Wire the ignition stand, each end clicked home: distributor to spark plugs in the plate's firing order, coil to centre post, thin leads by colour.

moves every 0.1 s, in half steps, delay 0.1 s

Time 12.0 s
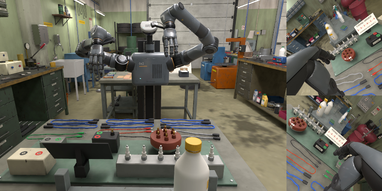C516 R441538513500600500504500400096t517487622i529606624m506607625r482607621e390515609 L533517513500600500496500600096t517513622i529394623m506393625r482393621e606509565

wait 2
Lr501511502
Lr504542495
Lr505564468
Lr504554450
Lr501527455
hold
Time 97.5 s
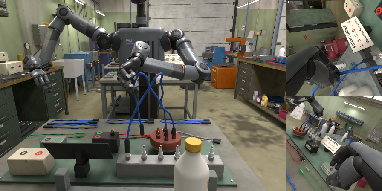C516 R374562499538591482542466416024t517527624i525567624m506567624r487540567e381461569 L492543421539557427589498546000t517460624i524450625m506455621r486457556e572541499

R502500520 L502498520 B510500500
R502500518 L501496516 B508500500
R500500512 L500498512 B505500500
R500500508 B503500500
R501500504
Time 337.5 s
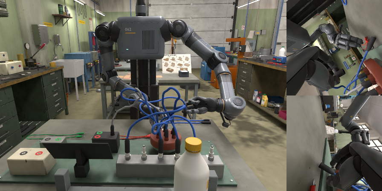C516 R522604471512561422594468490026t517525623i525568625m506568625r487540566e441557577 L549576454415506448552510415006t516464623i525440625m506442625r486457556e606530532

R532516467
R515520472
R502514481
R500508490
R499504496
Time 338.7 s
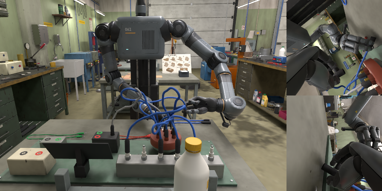C516 R528608464513561422594468490026t517525623i525568625m506568625r487540566e449558569 L549576454415506448552510415006t516464623i525440625m506442625r486457556e606530532

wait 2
Rt500505500i500495500m500495500
hold
Rt500505500i500495500m500495500
Rt500504500i499495500m500495500
Rt500504500i500495500m500495500
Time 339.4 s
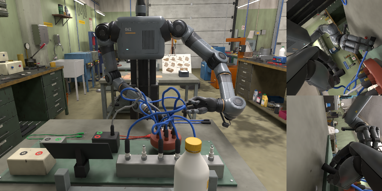C516 R528608464513561422594468490016t517530623i525563625m506563625r487540566e448558569 L549576454415506448552510415006t516464623i525440625m506442625r486457556e606530532

Rt500499500i499494500m500495500
Rt501507498i500497498m500497498
Rt502521493i499491496m500492496r500500498
Rt504534486i499486494m500488493r500500497
Rt504534484i499484493m500486492
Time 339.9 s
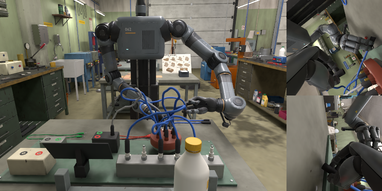C516 R528608464513561422594468490011t517532623i525560624m506560624r487540566e448558569 L549576454415506448552510415006t516464623i525440625m506442625r486457556e606530532

Rt505533484i499482493m500485492r500500497
Rt505532485i498481493r500500497
Rm500484492
Rr500500497
hold
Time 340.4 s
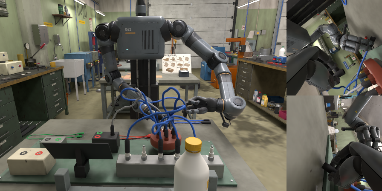C516 R528608464513561422594468490010t516534623i525561625m506560624r487540561e448558569 L549576454415506448552510415006t516464623i525440625m506442625r486457556e606530532

hold
Rr500501498
hold
R500494500
R500482500i498481492r500501498
R491468506
R479454515
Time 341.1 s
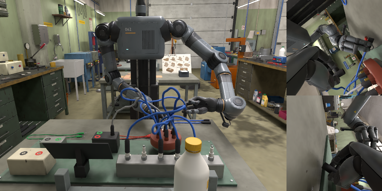C516 R528606464513561422594468490010t516534623i525561625m506560624r487542557e448558569 L549576454415506448552510415006t516464623i525440625m506442625r486457556e606530532

R477458517
R488478511
hold
hold
hold
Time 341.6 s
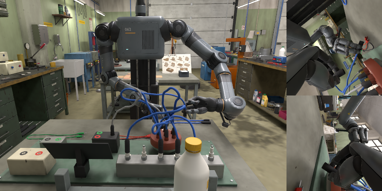C516 R524599466513561422594468490010t516534623i525561625m506560624r487542556e441558572 L549576454415506448552510415006t516464623i525440625m506442625r486457556e606530532

hold
R498498500
hold
hold
hold
